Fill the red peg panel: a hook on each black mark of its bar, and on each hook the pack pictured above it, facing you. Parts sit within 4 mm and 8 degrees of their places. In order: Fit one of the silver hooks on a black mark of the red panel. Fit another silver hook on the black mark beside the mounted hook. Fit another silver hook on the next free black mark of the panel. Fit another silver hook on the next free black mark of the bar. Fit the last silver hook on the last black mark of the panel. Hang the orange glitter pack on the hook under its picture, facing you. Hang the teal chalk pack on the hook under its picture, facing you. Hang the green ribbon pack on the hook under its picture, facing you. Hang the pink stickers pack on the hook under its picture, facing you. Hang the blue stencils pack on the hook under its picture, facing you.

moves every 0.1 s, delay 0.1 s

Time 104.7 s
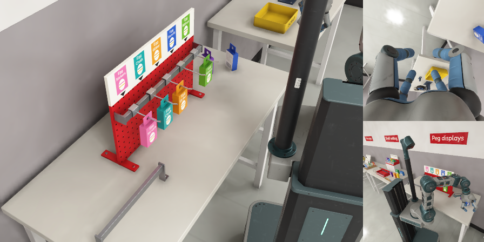C542 R626699613507596529441481579066t500458658i543500658m500543658r457500658e648624529

R458519514494462495500
R454520515493459495500
R452521515493458495500
R452521516494458496500
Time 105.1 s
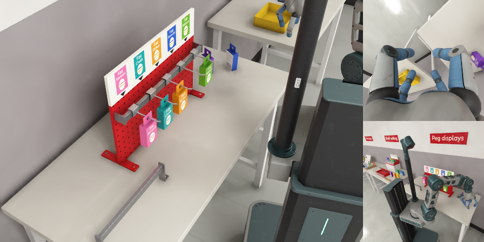C542 R609707618500598520408492538066t500458658i543500658m500543658r457500658e639627542

R453521516495458498500
R453521516496457499500
R453521515497457500500
R453521515498457502500
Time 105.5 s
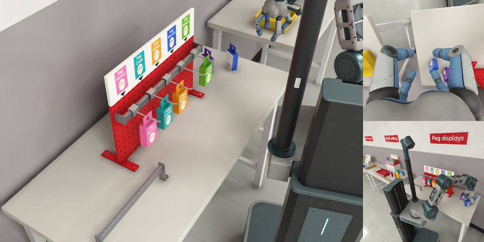C542 R588716625495599510403498476066t500458658i543500658m500543658r457500658e626633558

R453521515498457503500
R455520516498458503500
R458518514498462503500
R464516512498468502500
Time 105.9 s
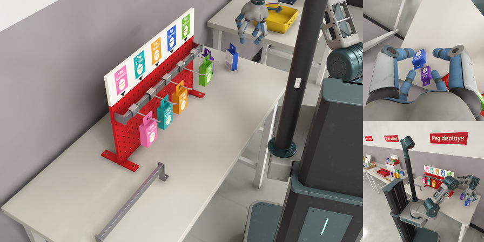C542 R568725631489599500437494422066t500458658i543500658m500543658r457500658e613644572

R475511508499478502500
R485507505500486502500
R493503503500493501500
R497501502500497500500
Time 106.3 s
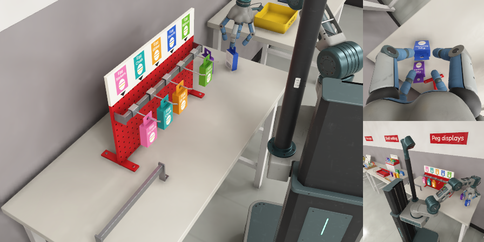C542 R556730635488599494469490405066t500458658i543500658m500543658r457500658e604654581

hold
hold
hold
R499510500
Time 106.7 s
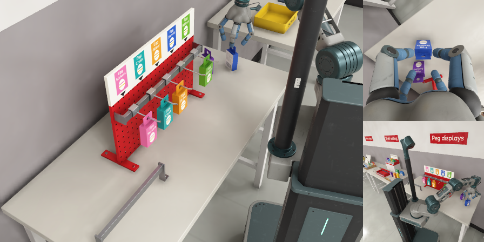C542 R555731635488599493472490404066t500458658i543500658m500543658r457500658e603655582

R499521500500499500500
R500531500
R499533500500499501500
R499528500
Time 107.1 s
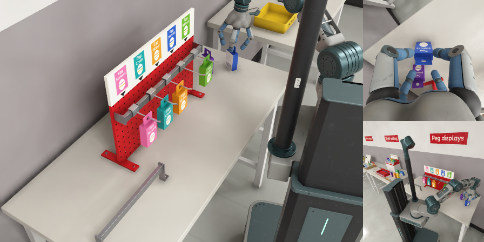C542 R555739635488599493473490404066t500458658i543500658m500543658r457500658e602658583

R500520500t500506500i495500500m500494500r506500500
R499510500
Rt500506500i495500500m500494500r506500500
Rt500506500i495500500m500494500r506500500
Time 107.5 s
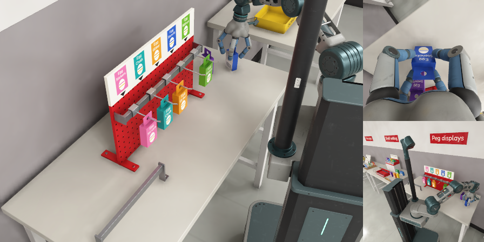C542 R554748635488599493473490404058t500462658i539500658m500539658r461500658e602662584

Rt500506500i495500500m500494500r506500500
Rt500506500i495500500m500494500r506500500
Rt500506500i495500500m500494500r506500500
Rt500500499i495500500m500494500r500500499
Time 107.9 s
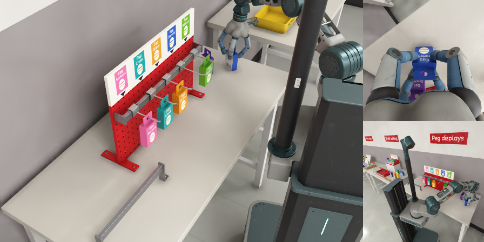C542 R554748635487599493473490404044t500469658i534500658m500532658r467500658e602662584

Rt500503499i497500499m500497499r504500498
Rt500506497i493500497m500493496r509500496
Rt500510496i489500495m500489494r514500495
Ri488500496m500488495
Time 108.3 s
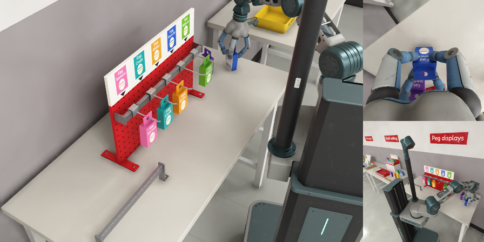C542 R554748635488599493473490404040t500470657i531500657m500530657r469500657e602662584

R501498500i489500496r513500496
R501489499
R500479496500501500500
R500477482500505499500e508483485
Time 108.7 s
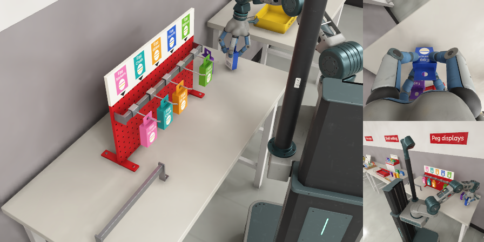C542 R554745635487599493473490404039t500471657i530500657m500529657r470500657e602661584

R500481466500509499500e511475475
R500485453500512500500
R499487446500514499500
R499488443499515499500
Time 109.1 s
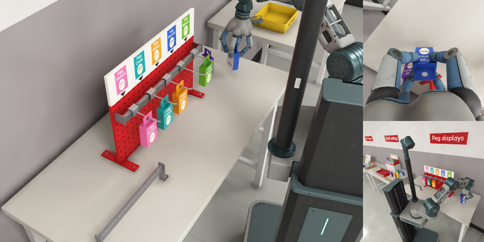C542 R554737620487599496460491409039t500471657i530500657m500529657r470500657e606651574

R500488443499515499500
R500489443499515499500
R499489442499515499500
R499489442499515499500
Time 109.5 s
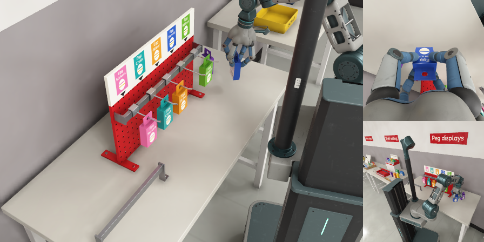C542 R554732595488599498440491421039t500471657i530500657m500529657r470500657e612638557

R499488443499515498500
R499488444499515498500
R498489443499515499500
R495488443499515499500
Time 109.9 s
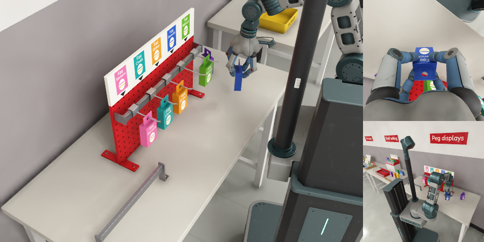C542 R554727570489599501423492436039t500471657i530500657m500529657r470500657e618630542

R490487445499515499500
R478486451499516499500
R467486456499517499500
R458485464500516499500
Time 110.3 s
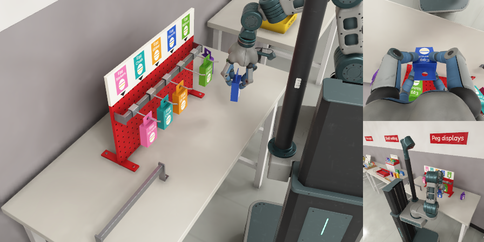C542 R547722548490599503410493456039t500471657i530500657m500529657r470500657e619627534

R455486471500514500500
R458489483500511500500
R464492493500508500500e469511498
R474495502
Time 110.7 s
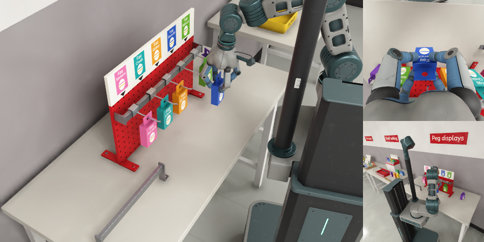C542 R529716538492600505404494474039t500471657i530500657m500529657r470500657e605629532

R484498506
R491499506500500501500
R495500503
hold
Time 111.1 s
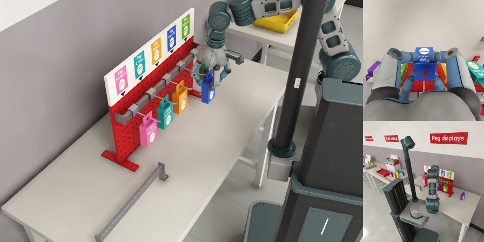C542 R522715539492600505403493477039t500471657i530500657m500529657r470500657e598632533

hold
R500500500
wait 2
R494501502501501502500
R488503503
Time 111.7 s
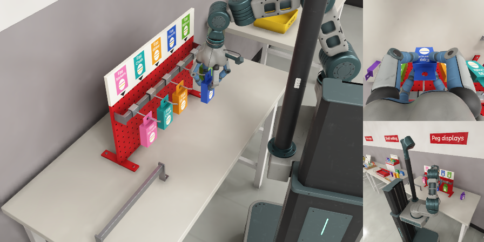C542 R522715540491599506403493477039t500471657i530500657m500529657r470500657e597632533

R486504505501501502500t500508498i489499496m499489496r512499495
R486505507501501502500i489499496m499489496r512499495
R486503509501500502500i489499496m499489497r512499496
R484501510i489499496m499489496r512499496
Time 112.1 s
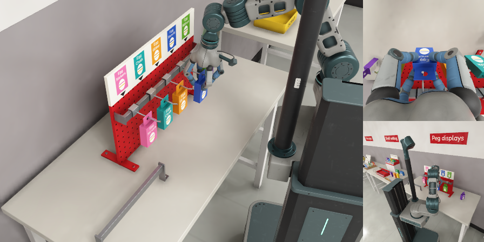C542 R516717542488599507403490478039t500471657i530500657m500529657r470500657e593634533

R483500510i489499496m499489496r512499496
R484500509i489499496m499489496r512499495
R489502507i489499496m499489496r512499495
R494503504i489499496m499489496r512499495
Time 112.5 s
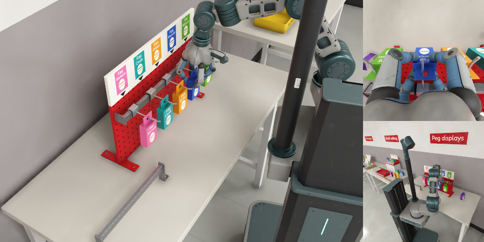C542 R509717546488599507403490478039t500471657i530500657m500529657r470500657e587636535

R497502502i489499496m499490496r512499496
R499500500i489499496m499490496r512499496
Ri489499496m499490496r512499495
Ri489498496m499490496r512498495
Ri489498496m499490496r512498495
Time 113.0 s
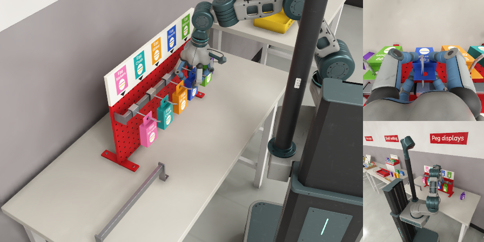C542 R508718547488599508403490477039t500471657i530500657m500529657r470500657e586637535

R502498501501501500500i489498496m499490496r512498495
R504497502i489498496m499490496r512498495
R505497503i490498496m499490496r512498495
R504499505i490498496m498490496r512498496
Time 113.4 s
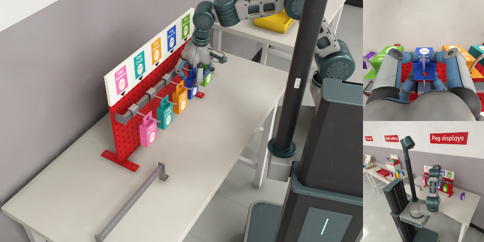C542 R509717547487599509403489478039t500471657i530500657m500529657r470500657e587636535

R503500505i489498496m498490496r512498496
R503500505i489498496m498490496r512498495
Ri490498496m498490496r512498495
Ri490498496m498490496r512498496
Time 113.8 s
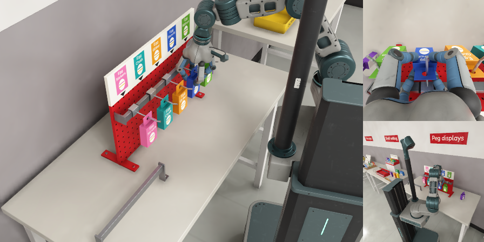C542 R510717549487599509403490478039t500471657i530500657m500529657r470500657e588636535

R500500499i490498496m498489496r512498496
R499501497i490498496m498489496r512498496
R499502497i490498496m498490496r512498496
R499502498i490498496m498490496r512498495
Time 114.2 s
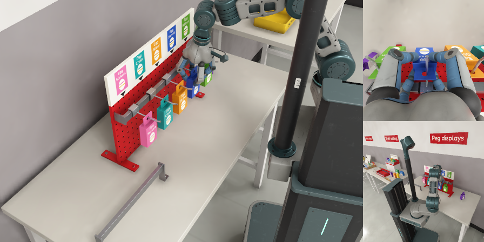C542 R510718549488599509403490478039t500471657i530500657m500529657r470500657e587636535

Rt500508497i490498496m498490496r512498495
Ri490498496m498490496r512498495
R500500499i491498497m498490497r512498496
Ri491498497m498490497r512498496
R500500500i491498497m498490497r512498496
Ri490498496m498490496r512498495
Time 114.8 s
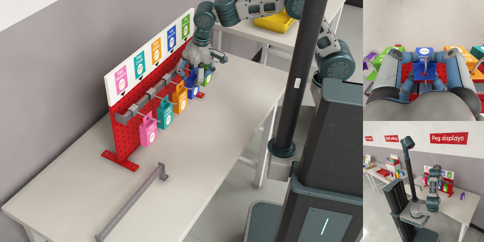C542 R509718548488599509403490478039t500471657i530500657m500529657r470500657e587636535

R502499500500500501500i490498497m498490496r512498496
R504499500i491498497m498490496r512498496
R506498500501499502500i491498497m498490496r512498496
R505499500i491498496m498490496r512498495
R503500500500500500500i491498496m498490496r512498495
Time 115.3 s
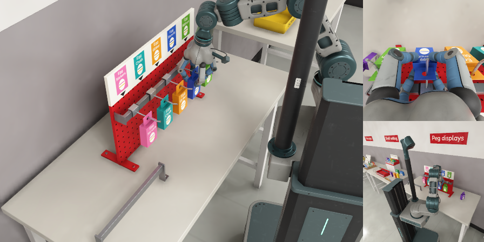C542 R511718548486599509403488477039t500471657i530500657m500529657r470500657e589635535

R499500502i491498496m498490496r512498495
R496501503i491498497m498490496r512498496
R496501503i491498497m498490496r512498496
R497501502i491498497m498490497r512498496
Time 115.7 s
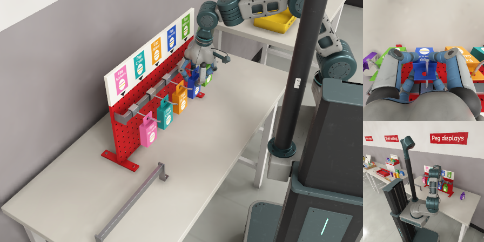C542 R511718549486599509403488477039t500471657i530500656m500529657r470500657e589636535

R498501501i491498497m498490497r512498496
R499501499i491498497m498490496r512498495
R498500497i491498497m498490496r512498495
R498500496i491498497m498490496r512498495
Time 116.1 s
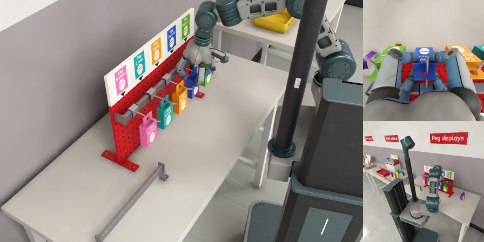C542 R510718549486599509403488477039t500471657i530500657m500529657r470500657e588636535

Ri491498497m498490496r512498496
Ri491498497m498490496r512498496
Ri491498497m498490496r512498496
Ri491498497m498490496r512498495
Rt500504499i495499499m499495499r506499498
Rt500501500i501500500m500500501r499500500
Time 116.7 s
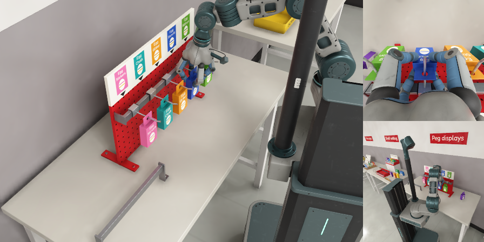C542 R509718548486599509403488477039t500471657i530500657m500529657r470500657e588636535

Rt500498500i502500500m500502500r498500500
Rt500496500i504500500m500504500r496500500
Rt500489499i511500500m500510499r490500500
Rt500486499i514500500m500513499r487500499
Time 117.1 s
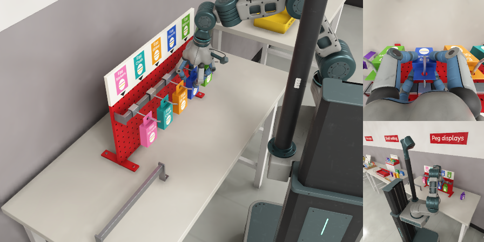C542 R509718548486599509403488477046t500467658i534500657m500533658r467500658e588636535

Rt500491500i509500501m500510500r491500500
Rt500497500i502500500m500509500r497500500
hold
R499500500t500501500m500507500
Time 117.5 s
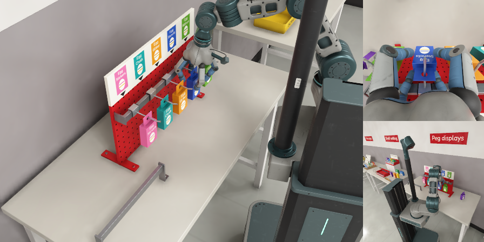C542 R510718548486599509403488477065t500457657i544500657m500541657r457500657e588636535

R500500500i499500500m500506501
R500500499501500501500m500506501
R501498499501500502500
R502496499502501503500
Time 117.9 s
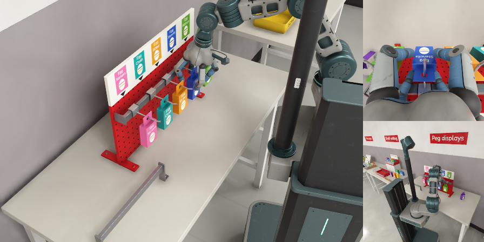C542 R510719548484598510404487477069t500457657i543500657m500546657r457500657e589636535

R502491499502501504500m500498500
R501483499503500504500m500496500
R501476499503499504500m500496500
R501473499503500504500m500497500
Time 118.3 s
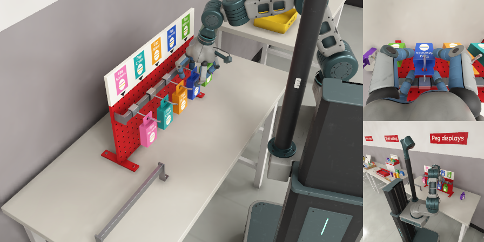C542 R510713548479597513404482476068t500457657i542500657m500545658r457500657e593634533

R504474499502500504500t500487500i513500500m500511500r487500500
R507478496t500478500i522500500m500521500r478500500
R515482491
R524486485499500498500
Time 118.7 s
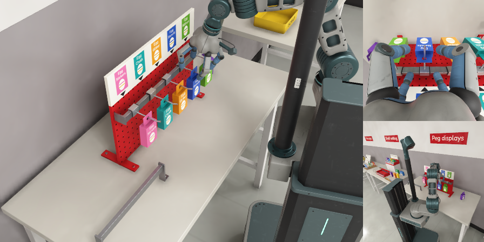C542 R513703547474595515405478476096t500441658i557500658m500557658r443500658e599630532

R532488480499500497500
R536489478498500496500
R535490479497499496500
R533491480497499496500
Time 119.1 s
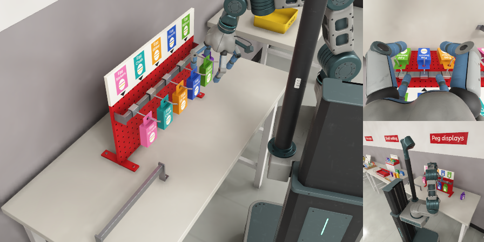C542 R526697538478597513405481476109t500436657i564500657m500564658r436500657e610627530

R527493484498500496500
R518496489
R509498494
R505499497499500499500
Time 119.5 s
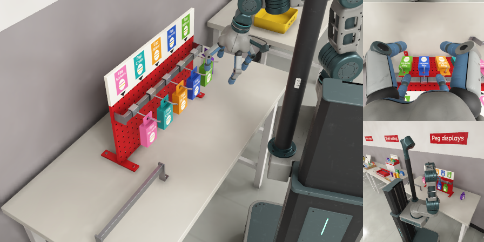C542 R536695532481598511404484476109t500436657i564500657m500564658r436500657e619625530

R503499498
hold
hold
hold
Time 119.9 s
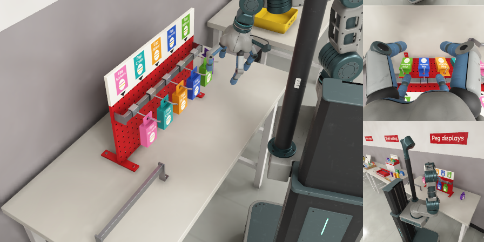C542 R537695531482598511404485476109t500436657i564500657m500564658r436500657e620625530

hold
hold
hold
hold
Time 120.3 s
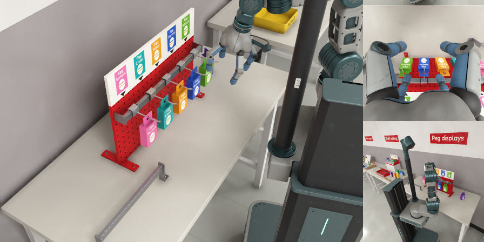C542 R537695531482598511404485476109t500436657i564500657m500564658r436500657e620625530

hold
hold
hold
hold
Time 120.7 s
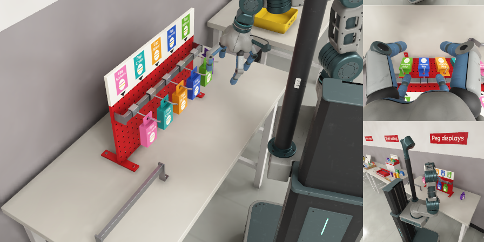C542 R537695531482598511404485476109t500436657i564500657m500564658r436500657e620625530

done
